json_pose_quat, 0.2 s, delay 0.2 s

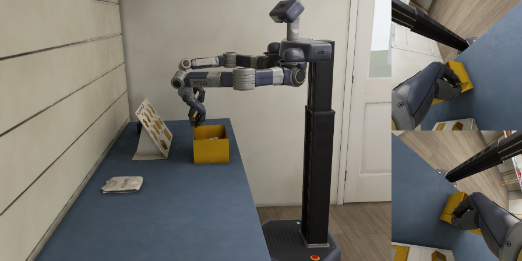R 542 -227 240, 27 22 -94, -96 17 -24, 0, tips 15 39 125, 20 53 126, 3 54 125, -13 52 123, -28 50 109. L 545 213 240, 27 -22 -94, 96 17 24, 1, tips 15 -41 123, 21 -56 124, 4 -57 124, -13 -55 122, -27 -56 109. Base. Camera 497 1955 728, 2 -96 -29, -100 -1 -4
{"right": {"position": [0.542, -0.227, 0.240], "rotation": [0.177, -0.645, 0.744, -0.006], "gripper": 0.000, "thumb": [0.015, 0.039, 0.125], "index": [0.020, 0.053, 0.126], "middle": [0.003, 0.054, 0.125], "ring": [-0.013, 0.052, 0.123], "little": [-0.028, 0.050, 0.109]}, "left": {"position": [0.545, 0.213, 0.240], "rotation": [0.179, 0.644, 0.744, 0.004], "gripper": 0.001, "thumb": [0.015, -0.041, 0.123], "index": [0.021, -0.056, 0.124], "middle": [0.004, -0.057, 0.124], "ring": [-0.013, -0.055, 0.122], "little": [-0.027, -0.056, 0.109]}, "base": [0.000, 0.000, 0.000]}

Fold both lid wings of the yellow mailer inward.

{"right": {"position": [0.520, -0.221, 0.240], "rotation": [0.176, -0.556, 0.812, -0.024], "thumb": [0.016, 0.052, 0.121], "index": [0.020, 0.047, 0.124], "middle": [0.004, 0.051, 0.124], "ring": [-0.012, 0.049, 0.121]}, "left": {"position": [0.522, 0.208, 0.240], "rotation": [0.177, 0.558, 0.811, 0.021], "gripper": 0.000, "thumb": [0.015, -0.048, 0.121], "index": [0.021, -0.052, 0.123], "ring": [-0.012, -0.053, 0.121], "little": [-0.027, -0.055, 0.109]}}
